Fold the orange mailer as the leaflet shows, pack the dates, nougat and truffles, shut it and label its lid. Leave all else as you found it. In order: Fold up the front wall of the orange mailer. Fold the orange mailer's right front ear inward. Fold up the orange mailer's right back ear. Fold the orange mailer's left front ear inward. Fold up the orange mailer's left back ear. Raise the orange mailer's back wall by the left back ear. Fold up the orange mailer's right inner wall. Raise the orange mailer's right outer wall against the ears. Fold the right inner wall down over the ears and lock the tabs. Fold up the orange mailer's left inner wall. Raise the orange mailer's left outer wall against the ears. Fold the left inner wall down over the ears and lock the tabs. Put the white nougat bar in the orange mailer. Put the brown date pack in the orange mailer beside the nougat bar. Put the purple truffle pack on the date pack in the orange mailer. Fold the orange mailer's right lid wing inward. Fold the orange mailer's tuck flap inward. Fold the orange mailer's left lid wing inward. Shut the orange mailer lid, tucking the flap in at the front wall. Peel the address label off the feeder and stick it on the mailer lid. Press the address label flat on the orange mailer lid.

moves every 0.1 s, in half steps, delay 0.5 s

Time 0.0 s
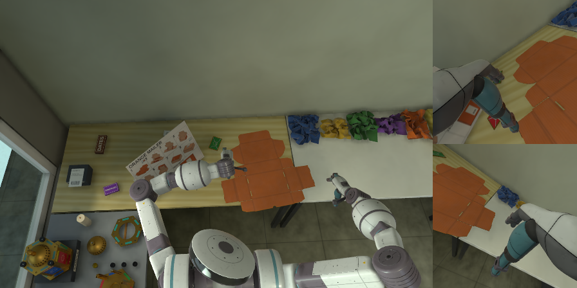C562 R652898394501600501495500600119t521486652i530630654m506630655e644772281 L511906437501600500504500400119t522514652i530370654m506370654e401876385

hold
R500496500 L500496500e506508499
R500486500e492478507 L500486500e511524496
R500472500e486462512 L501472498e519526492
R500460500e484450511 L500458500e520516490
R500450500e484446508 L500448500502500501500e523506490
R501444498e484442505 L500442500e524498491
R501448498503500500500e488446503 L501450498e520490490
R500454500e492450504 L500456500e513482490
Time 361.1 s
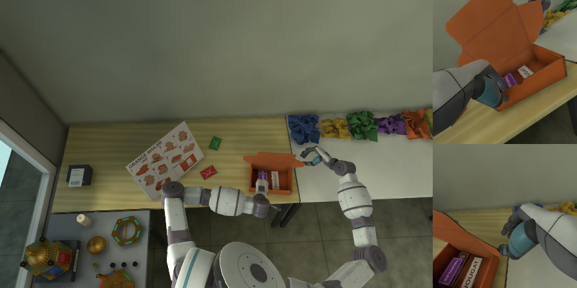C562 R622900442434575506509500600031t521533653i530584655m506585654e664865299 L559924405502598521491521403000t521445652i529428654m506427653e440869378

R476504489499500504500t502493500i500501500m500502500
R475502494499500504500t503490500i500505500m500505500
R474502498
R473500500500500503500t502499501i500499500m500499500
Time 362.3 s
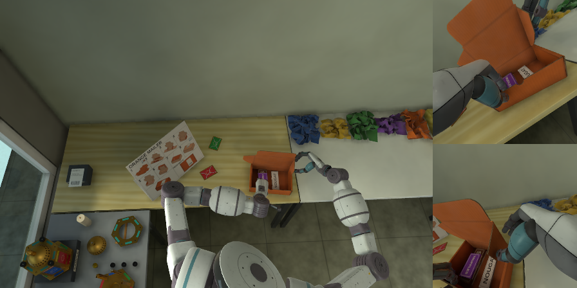C562 R608900436428569507509500600043t521526652i530587654m506591654e665868294 L559924405502598521491521403000t521445651i529428654m506427653e440869378

R487502508500500503500t502507499i499490499m500495500
R487502508500500503500t502508498i499490498m500496500
R488504506500500503500t503512496i499488497
R489504504500500503500t503516495i500485496m500493499
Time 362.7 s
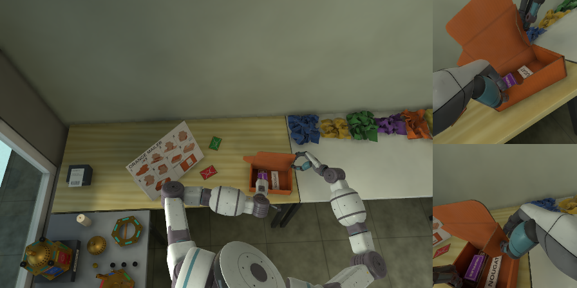C562 R605900437426567506509500600012t521547648i530577651m506582652e663869296 L559924405502598521491521403000t521445651i529428654m506427653e440869378

R489504504500500503500
Rt504516495m500493499 Li500519492
R490504503499500502500t503513496
R490504503498500503500t503508497i500492497m500496499
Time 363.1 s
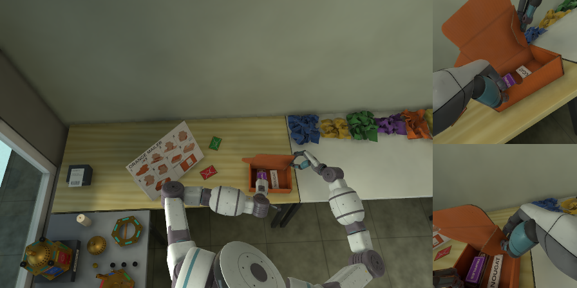C562 R603900439425566507509500600006t521548649i529573652m506576652e662870297 L559924405502598521491521403000t521445651i529428654m506428653e440869378

R490504503t502503499i500495499m500497500
R492504501499498502500t502499500i500498500m500499500
R493504500t501497501i500500501m500500501
Rt501495502i500501500
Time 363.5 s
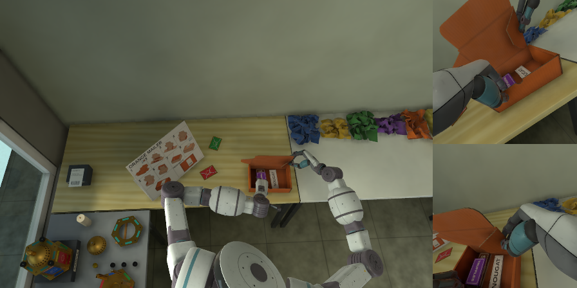C562 R602900440424565508509499600002t521550650i529570653m506574653e662871297 L559924405502598521491521403000t521445651i529428654m506428653e440869378

Rt502495502m500501500
Rt502495502i500501500
Rt502496501
Rt502499500i500499500
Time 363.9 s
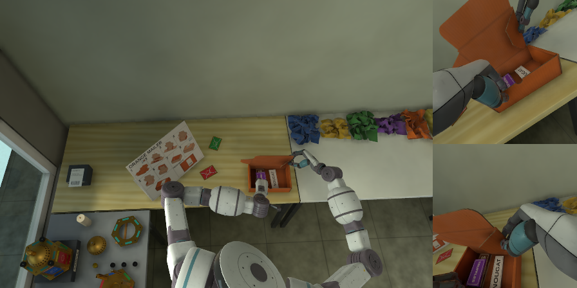C562 R602900440424564507509500600004t520548650i530571653m506575653e661871298 L559924405502598521492521403000t521445651i529427654m506428653e440869378

Rt502502499
hold
R494502501501496498500
R494502501505486496500t501500500i500499500 L501516498
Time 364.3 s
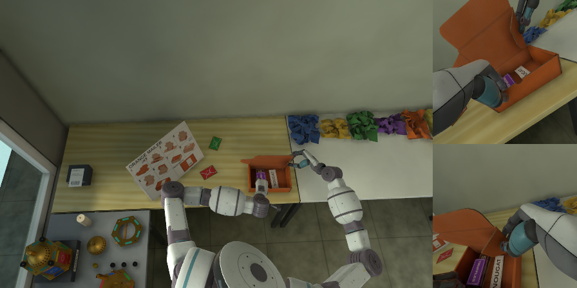C562 R602900440423564507509500600012t520543652i530574654m505576654e661871298 L559924405502598521492521403000t521445651i529427654m506428653e440869378

R494500501508474496500t500499500i500501500m500501500e485500526
R496500502511466496500t500498500 L503518500
R496500502512464494500 L503518500t504478490i500520492m500505498
R498500503512464494500t500498501i500501500m500501500 Lt504476489i500519493m500506498
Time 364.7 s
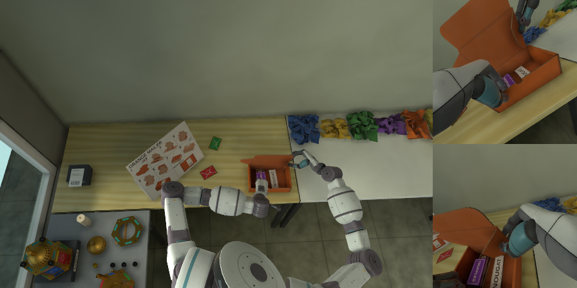C562 R602900440424564507509500600013t520542652i530574654m505577654e661871298 L559924405502598521492521403000t521445651i529427654m506428653e440869378

R499498502510466493500t501496501i500502500m500504500
R499498502510466493500t501490501i500508499m500508500
R499498502513466492500t502495500i500504499m500502500
R499498502512466494500t502493500i500506499m500503500
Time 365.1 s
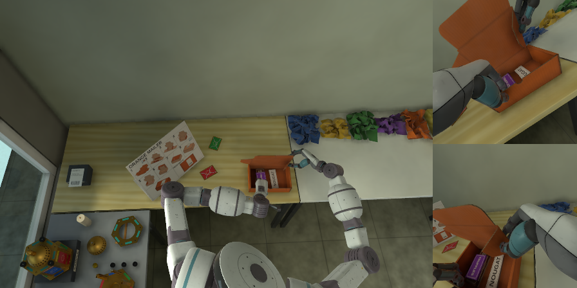C562 R601900440426567497490493599016t520541652i530576655m505578654e657872304 L559924405502598522492522403000t521445651i529428654m506428653e440869378

R497500500509470494500t502491501i500507500m500505501
R496502499t502486501i500511500m500509501
R494504495501496498500t502485501i500511500m500509501
R495504494t502489500i500508500
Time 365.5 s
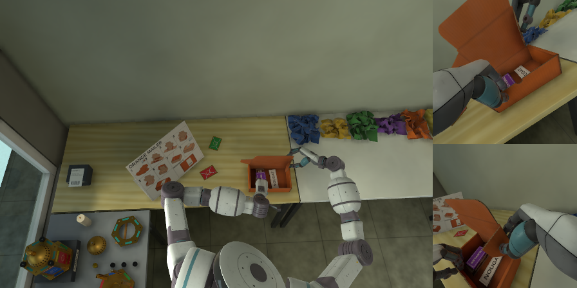C562 R601900439431571485466487593029t520534653i530583654m505583654e651870313 L559924405502598522492522403000t521445651i529427654m505428653e440869378

R493502492500502500500
R492504494499504502500t499502500
R491504496t499508499i500499500m501498499e510502487
Rt500517499i500492500m501495499
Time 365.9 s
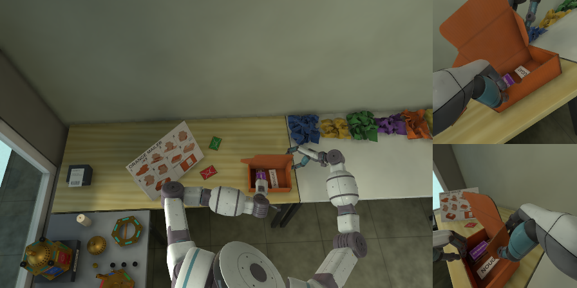C562 R600899439437574479451483586049t522522653i530594654m505590655e649869317 L559924405502598522491522403000t521444651i529427654m505428653e440869378

Rt501525496i500484499m500492498
Rt502526495i500480497m500491498
R502504501t501512498i500489499m500496499
Rt500501500i500492499m500496500
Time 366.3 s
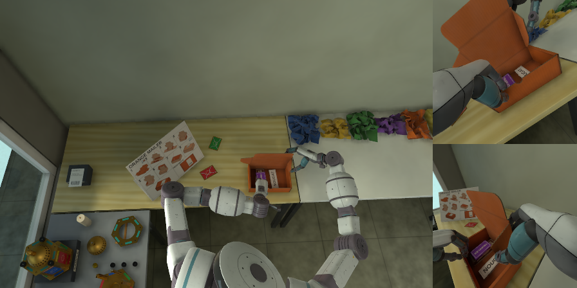C562 R599900437436574480453483587061t522516653i529600654m505594655e650870315 L559925405502598522491522403000t521444651i529427654m505428653e440869378

Rt499496502i500495500
Rt499495502i500496500m500498501
Ri500497500
Rt501498501
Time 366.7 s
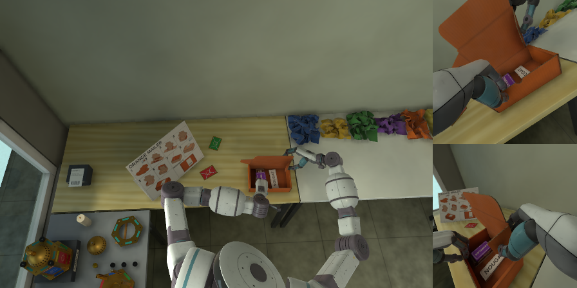C562 R598900437436574480453483587027t523540650i529590654m506585653e650870315 L559925405502598521491522403000t521444651i529427654m505428653e440869378

Rt501498501i500498500m500500501
hold
Rt501499500i500499500
Rt500499500
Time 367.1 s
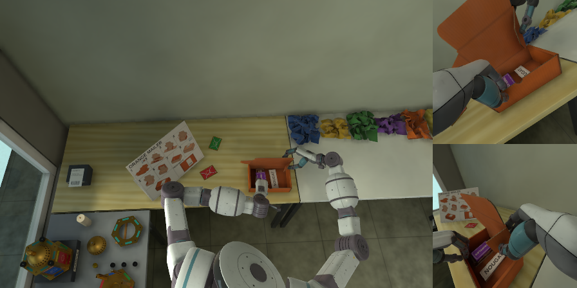C562 R598900437436574480453483587031t522535652i529589654m506583653e650870315 L559925405502598522491522403000t521444651i529427654m505428653e440869378

Rt501500500i500496500
R502504501502502501500t502508498i500490498m500496498
Rt503519495i500483496m500493497
R503504500503502502500t503527492i500479494m500490497
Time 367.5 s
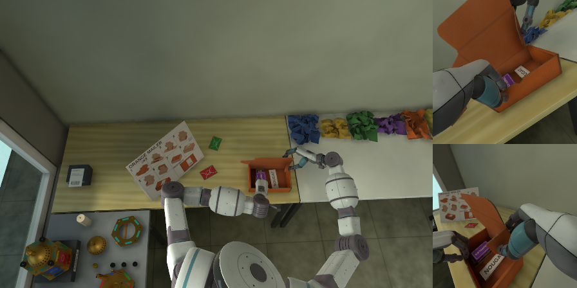C562 R598900437436574480453483587034t522532653i529590655m506583655e650870315 L559925405502598522491522403000t521444651i529427654m505428653e440869378

R504502501503504502500t502521493m500492497
R504504501503504502500t500513496i500484496m500493499
R504504501503502502500t499503500i500492498m500497500
R504506501503502502500t498498501i500495499m500499501
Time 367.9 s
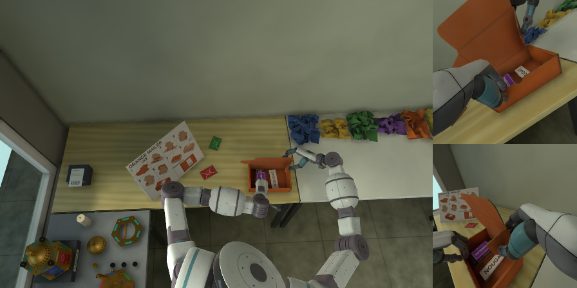C562 R598900437435574481454482587031t522534653i529588654m506582654e650870314 L559925405502598521491522403000t521444651i529427654m505428653e440869378

R504506501503502502500t498499501i500492498
R502504501503506502500t498498501i500493498
R502502501502510504500i500492499m500499501
R500502503498516506500i500495499
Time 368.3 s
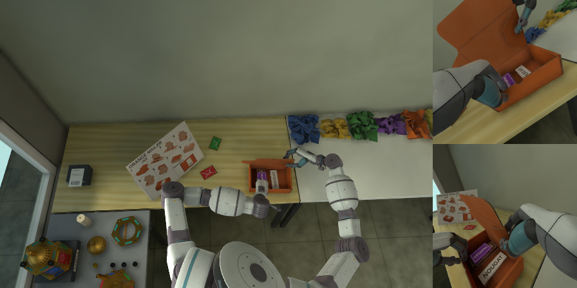C562 R598900437434573484456479587005t524550649i530578652m506573651e651872312 L559924405502598521491522403000t521444651i529427654m505428653e440869378

R498504503495522506500t500503500i500494499
R496504505495528506500t501512496i500489496m500496498
R496504502497530508500t502519493i500485495m501494497
R496504502498532506500m501494497
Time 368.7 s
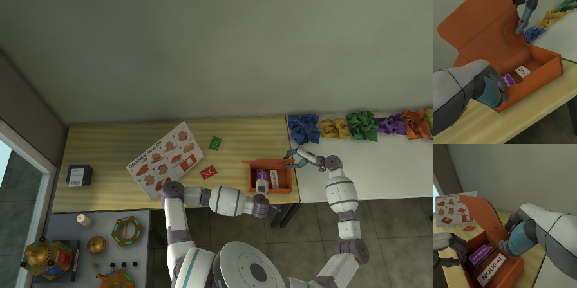C562 R598900437432573488460476588009t523546651i530577653m506572652e652874309 L559924405502598521491522403000t521444651i529427654m505428653e440869378

R496504502498530506500t503516494i500486495m501493498
R496502502499520504500
Rm500492497e508496489
Rt503515495m500491496
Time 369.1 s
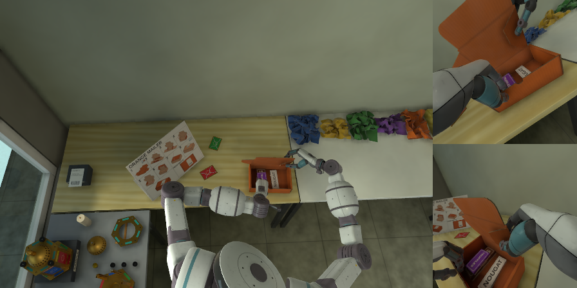C562 R597900438428569498476477594003t522548650i530574652m506571652e655877302 L559924405502598521491521403000t521444651i529427654m505428653e440869378

Rt503514496i499488496m500491497
Rt503513496i499489496m500492497
Rt503511497
Rt503508498i499491497m500493497
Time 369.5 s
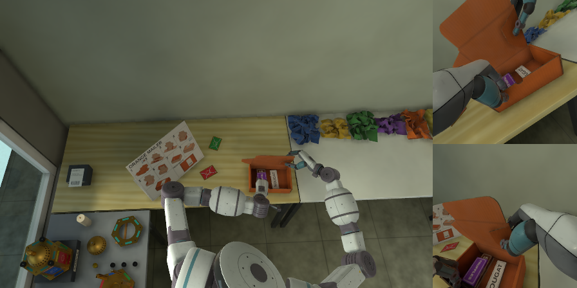C562 R597899439426567510493477597002t522549650i530572652m507571653e658877297 L559924405502598521491522403000t521444651i529427654m505427653e440869378

Rt503506498i500493497
Rt503505499i500495498m500495498
R499504502496494499500t501502499i500498499m500498499
R504502501492490497500t500501500i500501500m500501500
R509502502491486496500t500500499
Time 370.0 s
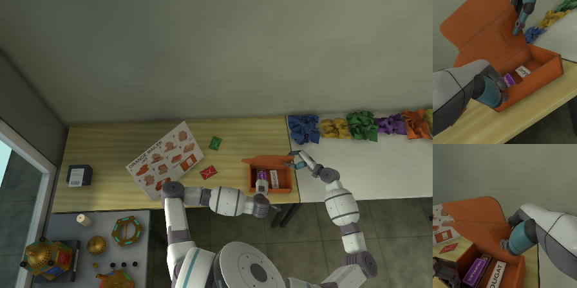C562 R597899439426567511493477597002t521549651i530572653m506570653e658877297 L559924405502598521491522403000t521444651i529427654m505427653e440869378

R512502501491486496500i500501500m500501500
R518500503492486497500t500500499
R524500505491486496500i500499499m500500499
R536496509485490494500t500496500i500503500m500504499
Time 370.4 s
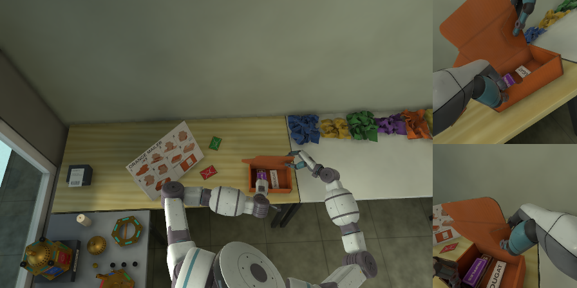C562 R597899439426567508491479597004t522547651i529572652m505570653e657876299 L559924405502598521491522403000t521444651i529427654m505427653e440869378

R545494513478496496500t500488501i500510500m501511499
R557488510481512498500t500481502i500516501m501514500
R560484503488526499500t500486502i500516501m500511501
R565480496494536498500t500493501i500507501
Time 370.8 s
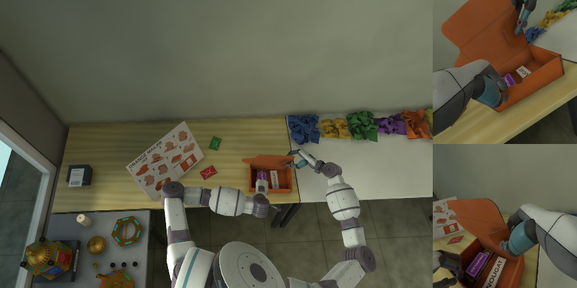C562 R599899438428569497480485597010t522545651i530577653m505574654e656872304 L559924405502598521491522403000t521444651i530427654m505427653e440869378

R558474496497536498500t500505500i500499500m500500501e548474449
R531450498498524496500t500508500i500495500m500496501
R502420501499510494500t500506500i500495500
R484402505499502494500t500504500i500496500m500495500
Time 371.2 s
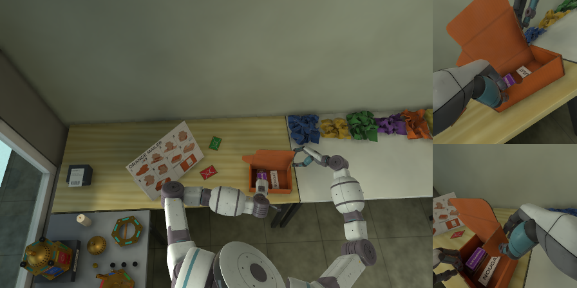C562 R609897440429570490483497598036t521531653i530590654m506586653e659867306 L559925405502598521491521403000t521444651i530427654m505427653e440869378

R482402504498500493500t500503500i500496500m500494500
R482402504499498494500t500503500i500495500m500494500e512448517
R482404504500498493500t500503500m500495500
R479418504500500487500t500503500i500496500m500494500
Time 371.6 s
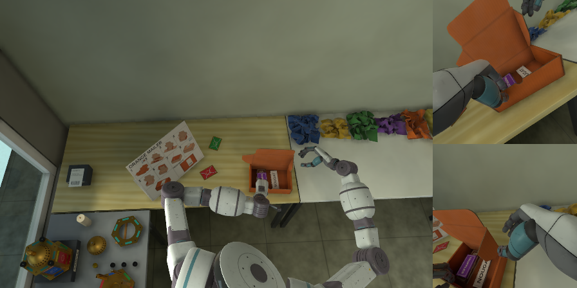C562 R618888439430571503503499600035t521533653i530591654m506586655e667860299 L559924405502598521491522403000t521444651i530427654m505427653e440869378

R469438505499500482500t500504500i500495500m500494500
R466460505499500474500t500504500m500494500
R466480505498500469500t500504500i500495500m500494500
R465492504498500466500t500504500i500495500m500494500
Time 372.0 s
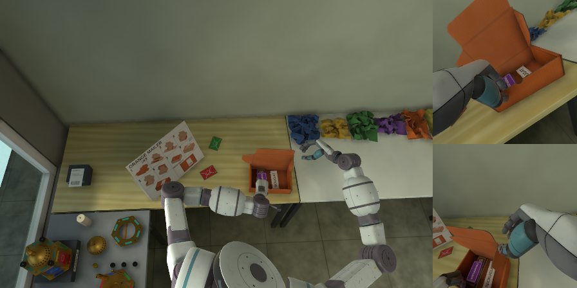C562 R614867440433574503503500600025t522537653i530586654m506579655e670850302 L559924405502598521491522403000t521444651i530427654m505427653e440869378

R462498504499498464500t499504500i500495500m500494500
R461500506499498464500t499504500i500495500m500495500
R458500506499500464500t500504500i500495500
R447500508501500466500t500504500i500495500e477466545
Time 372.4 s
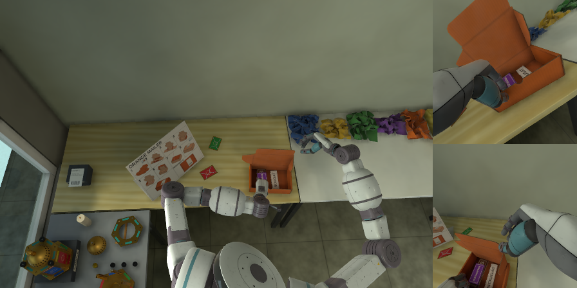C562 R608856440445583503504500600015t522541653i530580654m506572655e670841307 L559925405502598521491522403000t521444651i530427654m505427653e440869378

R437500508499500467500t500505500i500495500e470468550
R454500505500500477500i500495500e477478538
Ri500495500
R502504501t500503499i500498499m500499499
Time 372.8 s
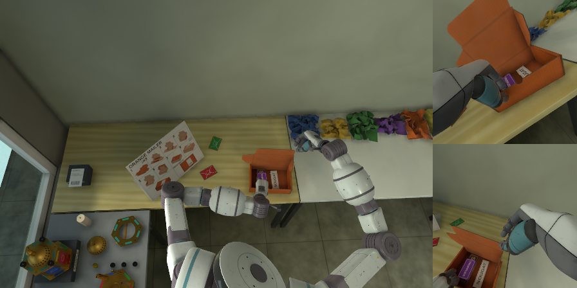C562 R602855440467594502504499600004t521546653i530574655m506565655e667835315 L559925405502598521491522403000t521444651i530427654m505427653e440869378

Rt501510497i500494498m500497498
Rt502519493i500489495m500494497
hold
R499504504t501508497i500494498m500498499
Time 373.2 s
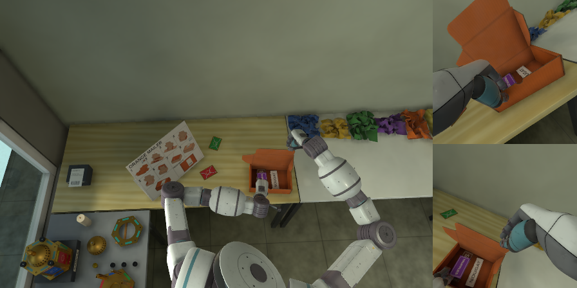C562 R592855441486599502504498600000t521551653i530568655m506565655e662830322 L559925405502598521491522403000t521444651i530427654m505427653e440869378

R501506506t500500499i499500500m500501501
Ri499500500
Ri500499499
R500502503
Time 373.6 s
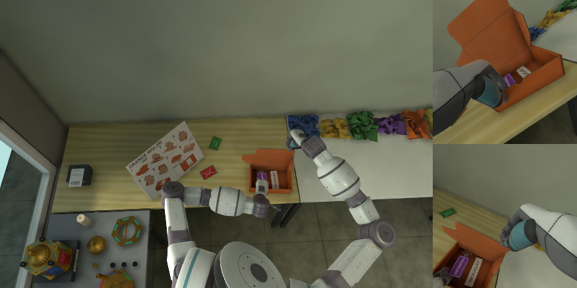C562 R592855441486599502504498600000t521554652i530567654m506562654e662830322 L559924405502598521491522403000t521444651i530427654m505427653e440869378

hold
R500506503t500502500i500499500
R501518506
R501528508
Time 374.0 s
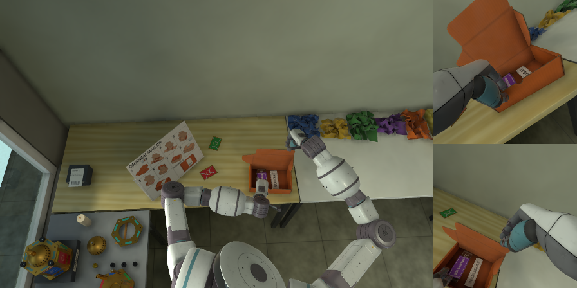C562 R592855441486599502504498600000t521552652i530568654m505563654e662831322 L559924405502598521491522403000t521444651i530427654m505427653e440869378

R503530510500502500500
R501526508t501503499i499497499
R501524506
R500520503
R502512501m500498500
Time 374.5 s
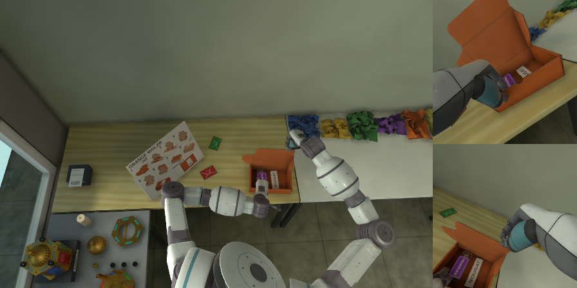C562 R592858442486599502504499600000t521553653i530568655m505563654e662832322 L559925405502598521491522403000t521444651i530427654m505427653e440869378

Rt501505499i500496499m501497499
R500508503497500500500
R502508504
Rm500498499
